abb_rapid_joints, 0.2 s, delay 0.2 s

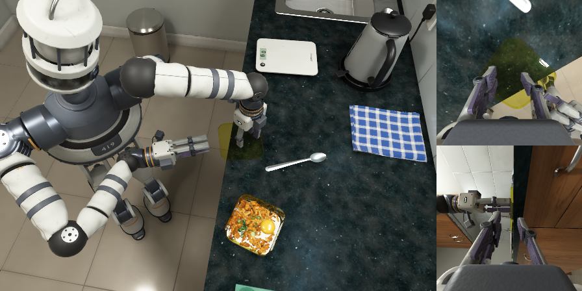R joints 89 1 69 123 -34 61 12, 256 238 916, 40 91 6, 1 6 -100, 32. L joints 157 -24 -58 116 49 -67 -62, 316 361 935, 0 1 -100, 15 -99 -1, 49. Torso joints 413. Camera 693 -20 1766, -42 30 -86, 58 81 0
T_ROB_R: MoveAbsJ [88.9,1.1,68.8,123.1,-34.4,61.5,12.1], vmax, fine, tool0;
T_ROB_R: g_MoveTo 32.5;
T_ROB_L: MoveAbsJ [156.7,-23.6,-57.7,116.4,48.7,-67.1,-61.7], vmax, fine, tool0;
T_ROB_L: g_MoveTo 49.3;
Set_torso [412.6];

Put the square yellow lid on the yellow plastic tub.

T_ROB_R: MoveAbsJ [88.7,-3.1,70.1,125.4,-26.0,72.5,4.8], vmax, fine, tool0;
T_ROB_L: MoveAbsJ [159.6,-23.2,-53.5,116.8,47.0,-65.3,-58.3], vmax, fine, tool0;
T_ROB_L: g_MoveTo 49.0;
